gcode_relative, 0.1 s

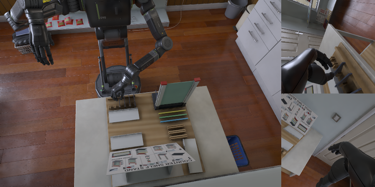R 472 -283 1316, 0 0 -100, 100 0 0, 96, tips 15 -12 123, 21 106 124, 4 106 125, -13 107 122, -28 104 102. L 534 1 895, 53 0 -85, 0 100 0, 13, tips 15 -33 125, 23 -61 125, 6 -61 125, -10 -40 66, -21 -39 60. Base. Camera 1096 19 1981, -47 11 -88, 15 99 4

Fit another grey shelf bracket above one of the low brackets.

T2 G91 G1 X1.1 Y0.8 Z-2.1 A0.0 B0.0 C0.0 S13.1
